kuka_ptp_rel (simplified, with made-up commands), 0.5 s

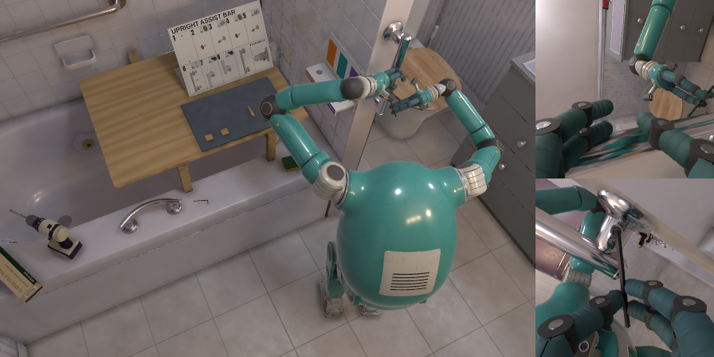R joints 68 56 -18 100 -38 76 -98, 449 -73 981, -35 93 -10, 56 13 -82, 0, tips 0 -8 145, 12 7 146, -12 8 146. L joints 118 63 -25 131 -93 72 -134, 396 -16 1185, 46 -80 -39, -19 34 -92, 22, tips 0 20 145, 12 -19 147, -12 -19 146. Torso joints 339. Base. Camera -680 500 2329, 52 -4 -85, -5 -100 2

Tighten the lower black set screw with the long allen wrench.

R: PTP_REL {A1 7.23, A2 7.33, A3 -8.40, A4 -0.23, A5 11.49, A6 -1.47, A7 34.00}
L: PTP_REL {A1 0.06, A2 -0.05, A3 -0.04, A4 -0.03, A5 -0.02, A6 0.03, A7 0.02}
L: GRIP(22.4)
